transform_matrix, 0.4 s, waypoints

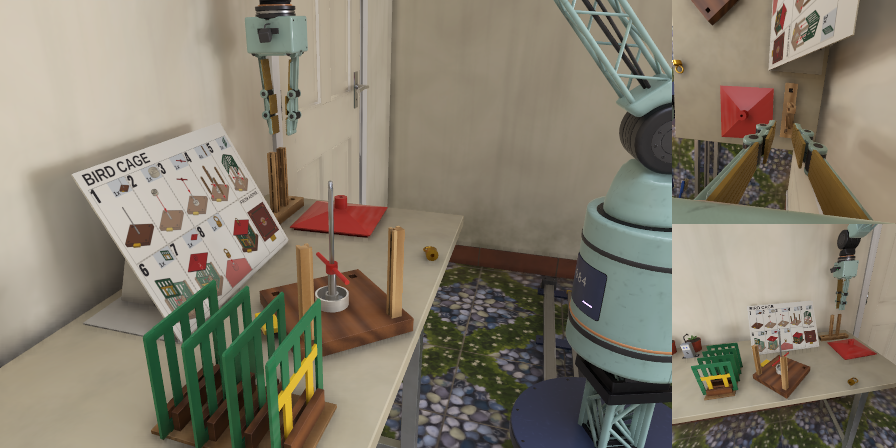R 823 -234 237, -1 1 -100, 90 -43 -1, 33. Base. Camera 767 1032 475, -5 -93 -37, -100 6 -1
matrix: 0.430 0.903 -0.010 0.823 0.903 -0.430 0.012 -0.234 0.006 -0.014 -1.000 0.237; gripper: 0.033
base: 0.000 0.000 0.000

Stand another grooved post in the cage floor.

matrix: 0.408 0.913 -0.003 0.829 0.913 -0.408 -0.006 -0.251 -0.006 0.000 -1.000 0.221
